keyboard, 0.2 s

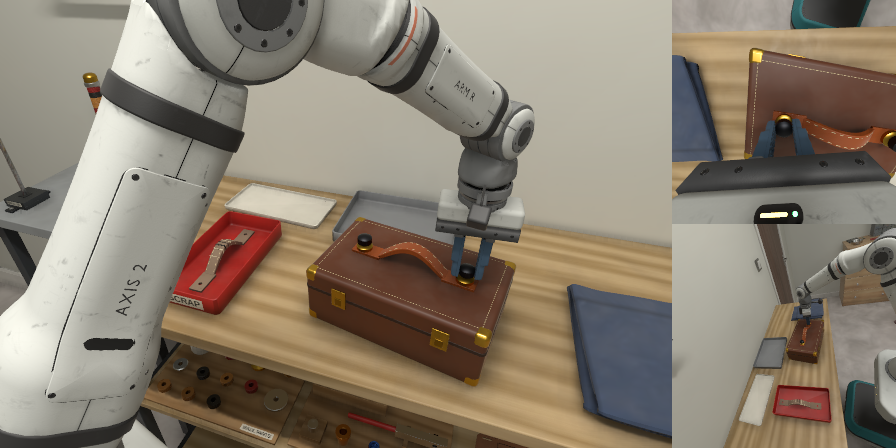R 196 415 495, 0 100 -1, -96 0 27, 23. Camera 1355, -1 56 83, 100 1 0

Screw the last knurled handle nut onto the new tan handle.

> f1 e17 x23
